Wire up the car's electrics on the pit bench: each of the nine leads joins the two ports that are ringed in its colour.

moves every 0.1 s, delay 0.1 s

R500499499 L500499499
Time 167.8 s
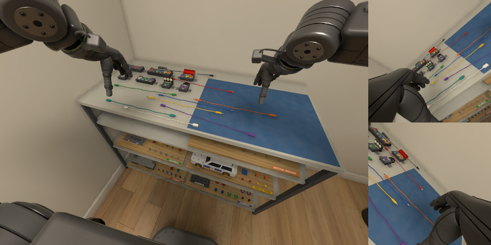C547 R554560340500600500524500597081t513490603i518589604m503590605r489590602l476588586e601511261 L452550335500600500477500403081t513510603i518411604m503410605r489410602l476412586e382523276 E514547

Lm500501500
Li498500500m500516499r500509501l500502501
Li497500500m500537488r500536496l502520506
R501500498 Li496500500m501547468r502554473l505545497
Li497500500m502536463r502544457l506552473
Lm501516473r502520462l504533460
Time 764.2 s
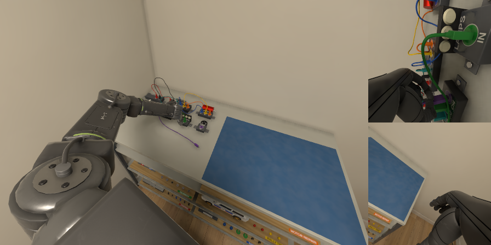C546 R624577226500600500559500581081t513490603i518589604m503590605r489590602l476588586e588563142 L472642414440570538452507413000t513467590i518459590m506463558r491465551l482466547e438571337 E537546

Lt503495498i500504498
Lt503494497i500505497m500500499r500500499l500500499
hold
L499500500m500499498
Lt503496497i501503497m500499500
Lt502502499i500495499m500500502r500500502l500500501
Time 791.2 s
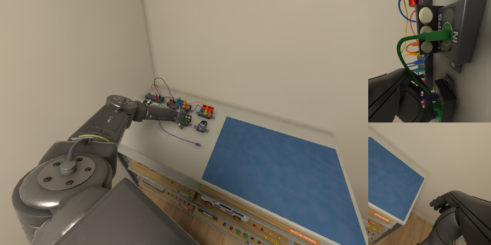C546 R624578226500600500559500581081t513490603i518589604m503590605r489590602l476588586e588563142 L472646414433564539452503412000t511466589i514446593m506462553r492464547l482465543e442576337 E537546

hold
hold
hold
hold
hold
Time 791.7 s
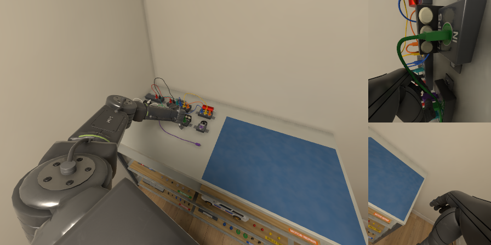C546 R624578226500600500559500581081t513490603i518589604m503590605r489590602l476588586e588563142 L472646414433564539452503412000t511466589i514446593m506462553r492464547l482465543e442576337 E537546

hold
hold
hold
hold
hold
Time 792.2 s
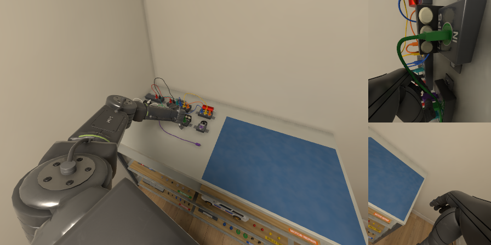C546 R624578226500600500559500581081t513490603i518589604m503590605r489590602l476588586e588563142 L472646414433564539452503412000t511466589i514446593m506462553r492464547l482465543e442576337 E537546

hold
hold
L497505499
L497504500
L496504500
hold
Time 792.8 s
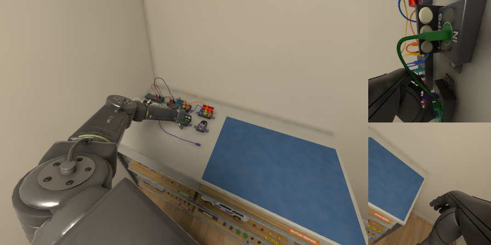C546 R624578226500600500559500581081t513490603i518589604m503590605r489590602l476588586e588563142 L472646414433564538452503412000t511466589i515446593m506462553r492464547l482465543e442576337 E537546

L496505499
L496506499
L496507499
L496508499
hold
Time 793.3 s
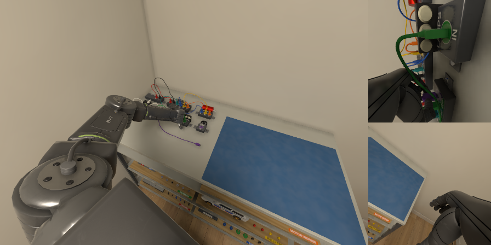C546 R624578226500600500559500581081t513490603i518589604m503590605r489590602l476588586e588563142 L471647414433564538452503412000t511466588i514446593m506462553r492464547l482465543e442576337 E537546

hold
hold
hold
hold
hold
